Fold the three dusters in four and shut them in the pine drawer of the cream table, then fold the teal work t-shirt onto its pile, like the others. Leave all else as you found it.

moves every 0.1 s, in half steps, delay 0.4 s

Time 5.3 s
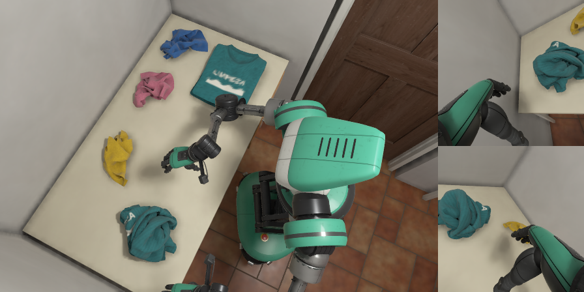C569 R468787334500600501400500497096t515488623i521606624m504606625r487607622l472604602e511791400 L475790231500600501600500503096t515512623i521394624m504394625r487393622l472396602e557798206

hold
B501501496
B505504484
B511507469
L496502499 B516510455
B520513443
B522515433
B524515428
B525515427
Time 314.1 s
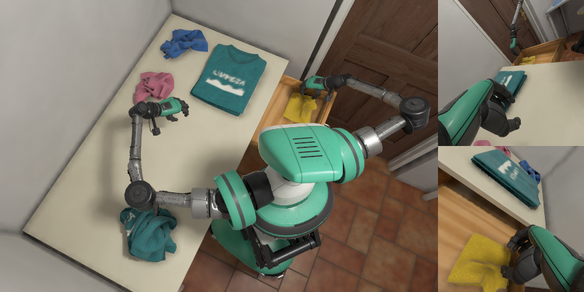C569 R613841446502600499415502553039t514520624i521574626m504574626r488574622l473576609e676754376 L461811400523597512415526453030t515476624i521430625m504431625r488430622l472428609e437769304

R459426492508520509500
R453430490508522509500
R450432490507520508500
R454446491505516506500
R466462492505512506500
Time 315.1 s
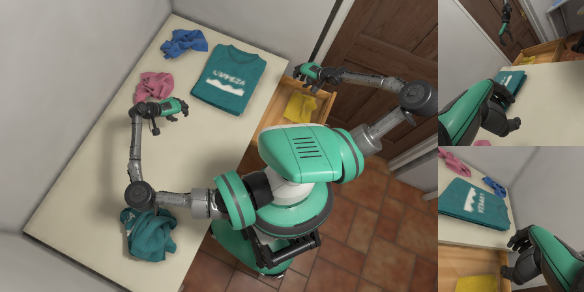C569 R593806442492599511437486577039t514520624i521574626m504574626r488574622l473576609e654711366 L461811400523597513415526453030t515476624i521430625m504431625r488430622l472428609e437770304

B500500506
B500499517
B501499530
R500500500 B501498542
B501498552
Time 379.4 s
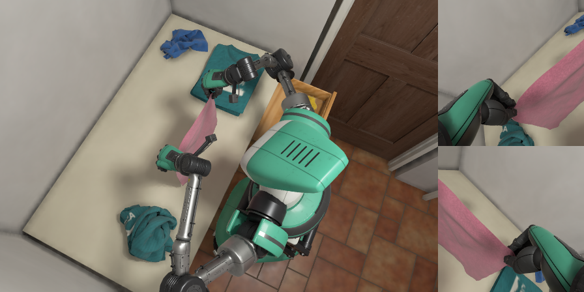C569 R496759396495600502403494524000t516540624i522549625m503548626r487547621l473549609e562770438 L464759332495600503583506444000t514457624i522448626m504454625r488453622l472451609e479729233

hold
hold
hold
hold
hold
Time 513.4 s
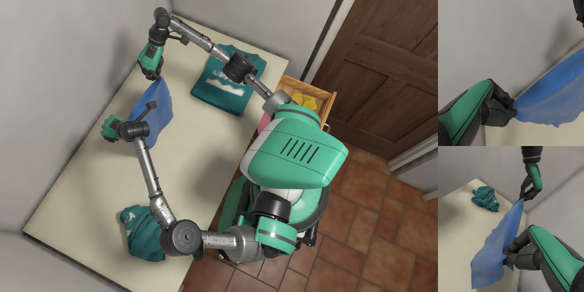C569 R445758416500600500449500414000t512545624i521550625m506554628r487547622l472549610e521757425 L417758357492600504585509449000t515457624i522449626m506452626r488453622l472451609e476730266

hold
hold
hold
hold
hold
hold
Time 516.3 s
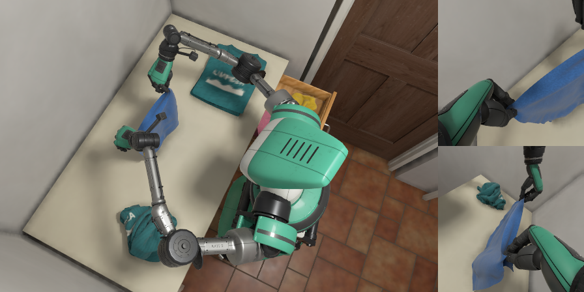C569 R453775411500600501448501414000t512545624i521550625m506554628r487547622l472549610e530771433 L425775354495600503586506449000t515457624i522449626m506452626r488453622l472451609e474733260

R566534469 L563536469498500496500
R564536468 L561536468
R564538468 L561536468496500495500e512498471
R563540469 L560538470
R560540473 L555540473498500496500
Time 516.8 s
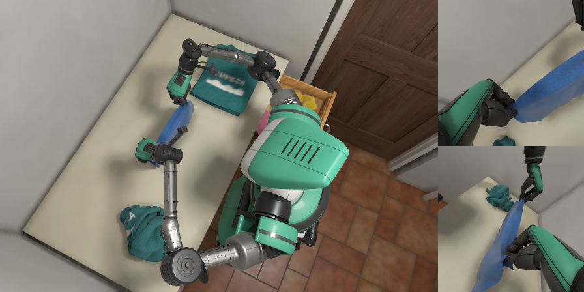C569 R468782404500600501448501414000t512545624i521550625m506554628r487547622l472549610e546778441 L441782347495600503586506449000t515457624i522449626m506452626r488453622l472451609e477733248

R550546477 L545546476496500495500
R536550482 L535552484
R525560486498500499500 L524560488
R519564492 L519564492
R514558495 L512556494e491516506
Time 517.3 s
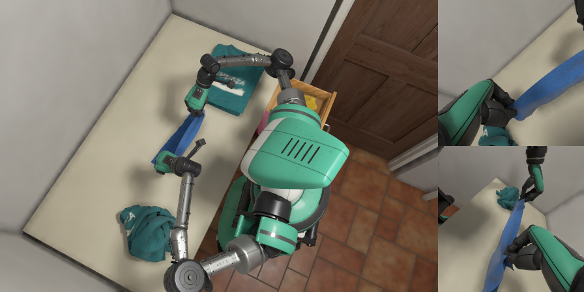C569 R484793396500600501448501414000t512545624i521550625m506554628r487547622l472549610e565779445 L456792339499600502586502449000t515457624i522449626m506452626r488453622l472451609e479735240

R507542498 L507542498e492512504
R504522498 L503522500e495506506
R502508501 L501508498e499502502
Le501498498
R500500500
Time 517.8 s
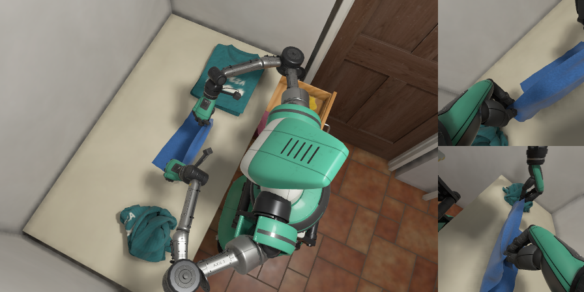C569 R491809393500600501448501414000t512545624i521550625m506554628r487547622l472549610e576776446 L463809336500600500586500449000t515457624i522449626m506452626r488453622l472451609e477740240

hold
hold
hold
hold
hold
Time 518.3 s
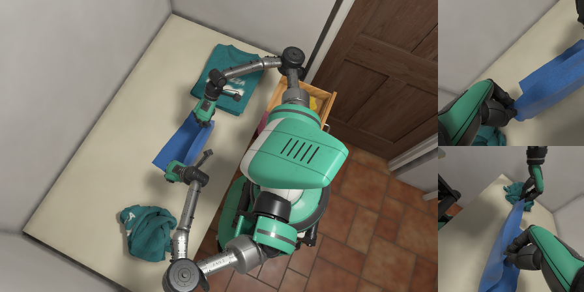C569 R491811393500600501448501414000t512545624i521550625m506554628r487547622l472549610e577776446 L463811336500600500586500449000t515457624i522449626m506452626r488453622l472451609e476741240

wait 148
R495504504500502500500 L492502507500502500500
R488508509 L483508512500504500500
R481516516497504500500 L473514520500504500500
R476520519497504500500 L466518525500506500500
R474522521500506500500 L464520528500506500500
R476524522 L467522528499506502500
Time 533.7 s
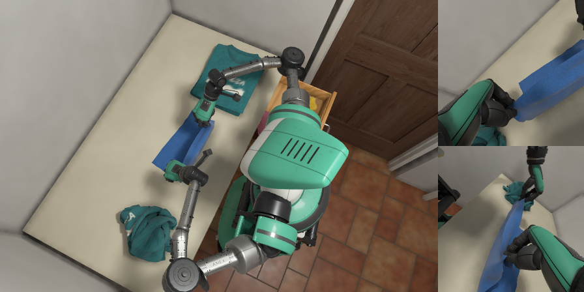C569 R490811393500600501448501415000t512545624i521550625m506554628r487547622l472549610e577777446 L462811337500600500586500448000t515457624i522449626m506452626r488453622l472451609e476741241

R475526524500504500500 L470522527e488504529
R475526524500504500500 L469524524500504500500
R473528522502506501500 L471528526502504501500
R474530521 L471532526502504501500
R476530522500504500500 L471530526502504501500
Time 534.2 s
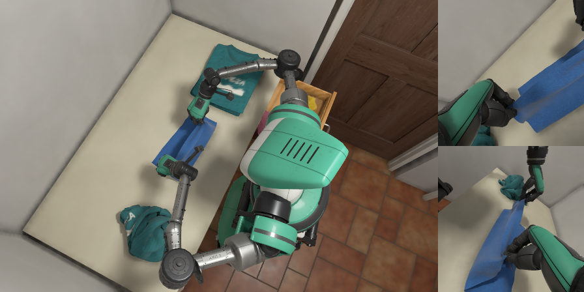C569 R484817398500600500445500417000t512545624i521550625m506554628r487547622l472549610e574780445 L453817344500600499583500444000t515457624i522449626m506452626r488453622l472451609e473744247

R476530525500504500500 L474532525500504500500
R476532522 L478534523500504500500
R476534522502504501500 L479536522500504500500
R479536522502506501500 L479536522502504501500e492520527
R480538520 L479538522502504501500e494516528
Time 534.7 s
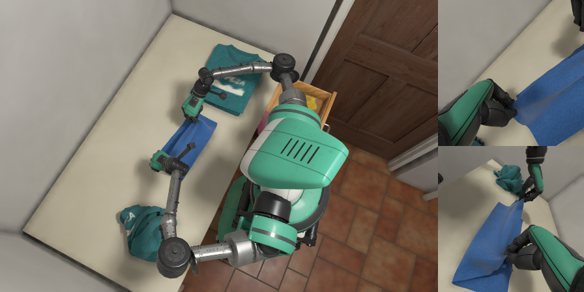C569 R477825404500600499441500419000t512545624i521550625m506554628r487547622l472549610e570785444 L445824350500600500581500441000t515457624i522449626m506452626r488453622l472451609e469748254

R481540518500502500500 L480538520
R485538516 L481538518
R489532512 L485532514
R493522510 L490522510
R496510505 L495512506
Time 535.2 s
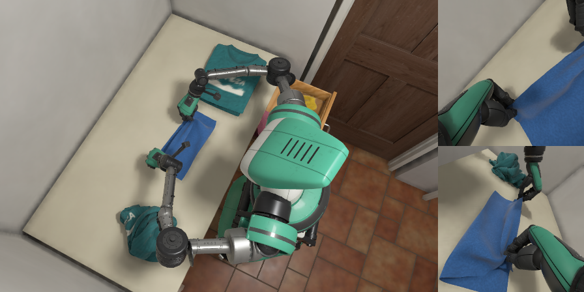C569 R471835410500600500439500421000t512545624i521550625m506554628r487547622l472549610e566790443 L439834356500600500579500438000t515457624i522449626m506452626r488453622l472451609e467753262

hold
hold
hold
hold
hold
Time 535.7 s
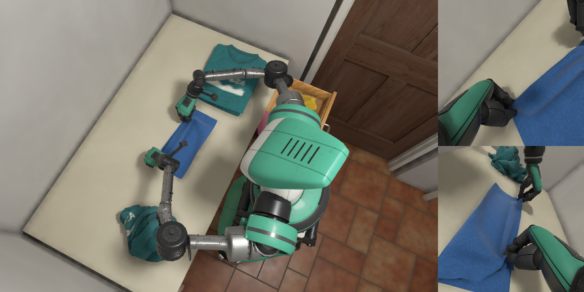C569 R469841413500600499439500421000t512545624i521550625m506554628r487547622l472549610e564793441 L436841359500600500579500438000t515457624i522449626m506452626r488453622l472451609e466758267

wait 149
Lt505468483i497521490m499511493r500499500l500499500
Lt503484492i499507497m499500497r499492501l499492501
Lt500508500i499490500m498487499r500484501l498484501
Lt499520501i499482499m497481499r500482500l500480500
Lt500523501i499482498m498483499r501488499
Lt500515501i500489500m499490500r500491499
Lt500505500l501496499
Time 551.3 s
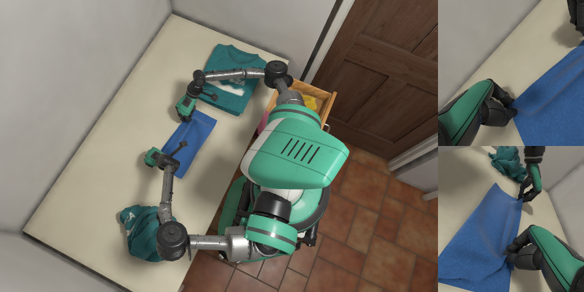C569 R469841413500600500439500421000t512545624i521550625m506554628r487547622l472549610e564793441 L436841359500600500579500438000t516456623i522448626m508450626r487450622l472449610e466758267

Lt500499500
Lt500499500i500501500
hold
hold
hold
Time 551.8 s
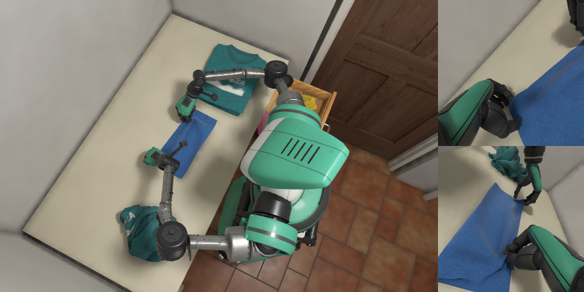C569 R469841413500600500439500421000t512545624i521550625m506554628r487547622l472549610e564793441 L436841359500600500579500438034t515478624i521429626m504429625r487429621l472428609e466758267

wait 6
L492500487
L485500474
R500502500 L477494460
L475484454498502499500e506484459
L476466455498504499500e508474459
L484448461500506500500e512468454
Re502492504 L492442464502508501500e514470451
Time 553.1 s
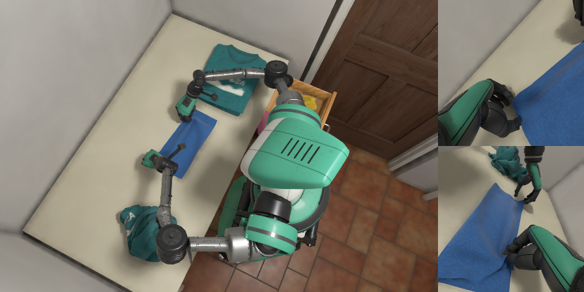C569 R469841413500600500439500421000t512545624i521550625m506554628r487547622l472549610e564793441 L434841356500600500579500438033t515477624i521429626m504429625r487429621l472427609e466758264

L495442464503510502500m500501500e517476448
L498444463505512504500e520478443
L502444461506514505500e523480440
L506446462506516505500
L509446462506516505500
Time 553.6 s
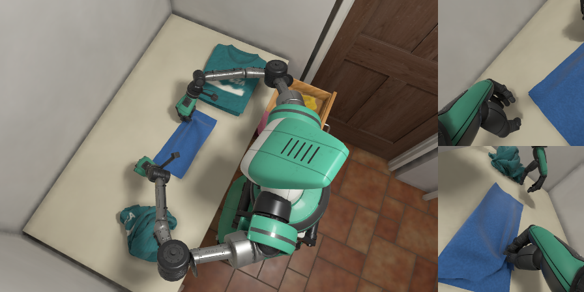C569 R469841413500600500439500421000t512545624i521550625m506554628r487547622l472549610e564792441 L430830345499600501575501434033t515477624i521430626m504429625r487429621l472427609e469752253

L513448460506514505500
L517446458506514505500
L520446460506514505500
L522448461506514505500
L520458467505512504500
